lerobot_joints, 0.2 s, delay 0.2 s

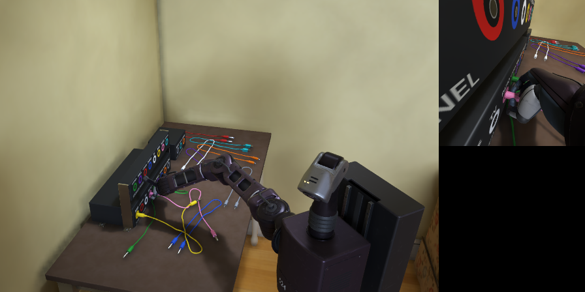R joints 71 95 -108 60 50 -44 143, 234 -798 33, 43 -38 -82, -66 -75 0, 1, tips 10 30 89, 15 49 92, 6 37 53, -9 37 47, -19 35 42. Torso joints 575. Base. Camera 624 595 1054, -39 -78 -48, -90 44 1
{"j1.pos": 70.6, "j2.pos": 95.3, "j3.pos": -107.6, "j4.pos": 60.2, "j5.pos": 50.4, "j6.pos": -43.5, "j7.pos": 142.7, "grip.pos": 1, "thumb_x.pos": 9.7, "thumb_y.pos": 29.7, "thumb_z.pos": 89.2, "index_x.pos": 15.1, "index_y.pos": 49.2, "index_z.pos": 92.2, "middle_x.pos": 5.7, "middle_y.pos": 37.4, "middle_z.pos": 52.7, "ring_x.pos": -9.0, "ring_y.pos": 36.7, "ring_z.pos": 46.7, "little_x.pos": -18.6, "little_y.pos": 34.9, "little_z.pos": 42.3, "t1.pos": 574.9, "forward.pos": 0.0, "left.pos": 0.0, "turn_left.pos": 0.0}

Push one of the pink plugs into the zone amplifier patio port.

{"j1.pos": 70.5, "j2.pos": 96.5, "j3.pos": -107.2, "j4.pos": 62.1, "j5.pos": 49.6, "j6.pos": -43.5, "j7.pos": 143.1, "grip.pos": 9, "thumb_x.pos": 9.3, "thumb_y.pos": 24.3, "thumb_z.pos": 89.6, "index_x.pos": 14.1, "index_y.pos": 54.5, "index_z.pos": 92.1, "middle_x.pos": 5.7, "middle_y.pos": 37.5, "middle_z.pos": 52.7, "ring_x.pos": -9.2, "ring_y.pos": 36.9, "ring_z.pos": 46.5, "little_x.pos": -18.3, "little_y.pos": 34.9, "little_z.pos": 42.3, "t1.pos": 575.0, "forward.pos": 0.1, "left.pos": 0.0, "turn_left.pos": 0.0}
